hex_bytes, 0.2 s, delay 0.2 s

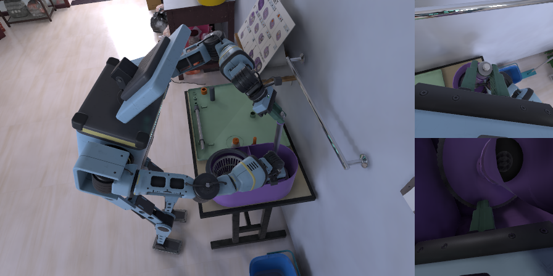R 209 1156 653, 8 99 11, 98 -9 15, 0. L 220 779 717, 66 71 -24, -35 0 -94, 24. Base. Camera 1959, -6 77 63, 100 7 0

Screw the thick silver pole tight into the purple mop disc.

800800800800800800FF18007FD7F9593806A65FFF800800800
